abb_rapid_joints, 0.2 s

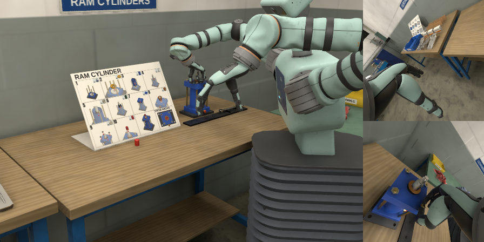R joints 106 85 -101 97 -132 146 -58, 420 -423 155, 0 0 -100, -88 -47 0, 3, tips 15 28 89, 15 52 90, 5 36 61. L joints 74 147 -50 132 129 -69 57, 329 436 308, 0 0 -100, -94 -35 0, 81, tips 13 10 103, 18 -89 104, 3 -90 105. Torso joints 202. Base. Camera 346 1295 576, 8 -94 -33, -100 -9 1
T_ROB_R: MoveAbsJ [105.7,84.7,-101.5,96.8,-131.5,146.3,-57.8], vmax, fine, tool0;
T_ROB_R: g_MoveTo 3.3;
T_ROB_R: Set_thumb [14.8,28.0,88.8];
T_ROB_R: Set_index [15.2,51.5,90.0];
T_ROB_R: Set_middle [5.2,36.2,60.9];
T_ROB_L: MoveAbsJ [73.7,147.1,-49.8,131.6,129.0,-69.4,57.2], vmax, fine, tool0;
T_ROB_L: g_MoveTo 80.6;
T_ROB_L: Set_thumb [12.7,10.3,103.3];
T_ROB_L: Set_index [17.8,-89.0,104.3];
T_ROB_L: Set_middle [3.4,-89.5,105.2];
Set_torso [202.3];
Set_base [0.0,0.0,0.0];

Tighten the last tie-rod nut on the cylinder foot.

T_ROB_R: MoveAbsJ [108.6,85.9,-104.2,103.0,-135.6,142.2,-65.5], vmax, fine, tool0;
T_ROB_R: g_MoveTo 8.6;
T_ROB_R: Set_thumb [14.5,24.4,91.0];
T_ROB_R: Set_index [14.9,54.4,91.9];
T_ROB_R: Set_middle [5.1,36.2,62.8];
T_ROB_L: MoveAbsJ [73.7,147.1,-49.7,131.6,129.0,-69.4,57.2], vmax, fine, tool0;
